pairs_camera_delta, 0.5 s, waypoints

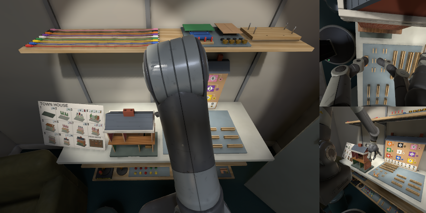R 58 135 857, -14 67 73, -1 -74 67, 22, tips 0 -24 176, 30 125 157, 0 22 178, -30 125 157. Base. Camera 890, 0 -72 -70

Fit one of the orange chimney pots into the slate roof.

position x=+51 y=+109 z=+72 rotation rx=+0.5 ry=-3.1 rz=+2.4 grip=+1 thumb thumb_x=+0 thumb_y=+0 thumb_z=+0 index index_x=+0 index_y=+0 index_z=+0 middle middle_x=+0 middle_y=+0 middle_z=+0 ring ring_x=+0 ring_y=+1 ring_z=-1 | base forward=+0 left=+0 turn_left=+0.0
